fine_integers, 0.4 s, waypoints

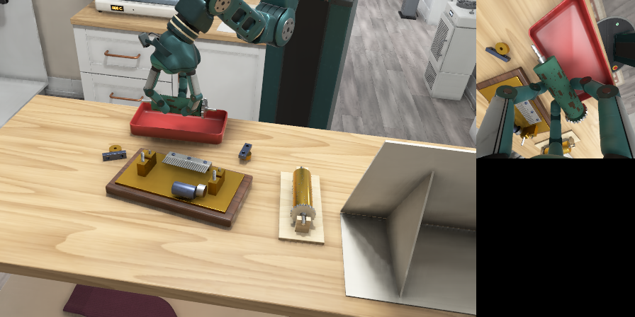R 463 -123 93, 0 0 -100, -71 71 0, 38, tips 0 -24 150, 31 18 152, -20 12 150. Base. Camera 1190 301 576, -75 -29 -59, -40 92 6
46350,-12284,9342,-11991,28995,-4,3850,0,-2410,15001,3065,1770,15245,-2005,1158,15002,0,0,0

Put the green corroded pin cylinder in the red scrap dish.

42001,-14756,7587,-12719,28796,-63,2324,0,-1807,14787,1165,669,14549,-1007,559,14599,8,0,-2
